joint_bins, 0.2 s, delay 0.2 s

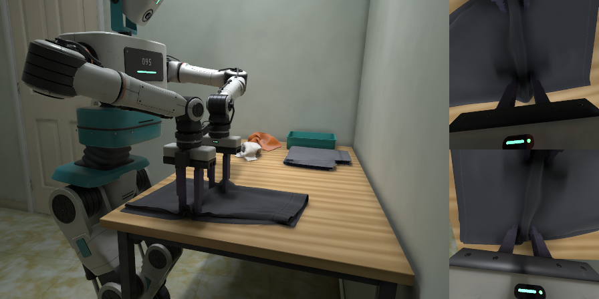R joints 84 45 -104 114 -102 75 -17, 397 -183 797, 1 0 -100, 100 -4 1, 35. L joints 83 10 -102 92 82 -77 -8, 408 -15 797, 0 0 -100, -100 4 0, 34. Torso joints 341. Base. Camera 740 -836 1120, -35 91 -22, 93 36 2

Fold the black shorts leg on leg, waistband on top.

128 130 128 132 126 127 130 45 129 127 128 130 127 127 131 44 128 128 128 128
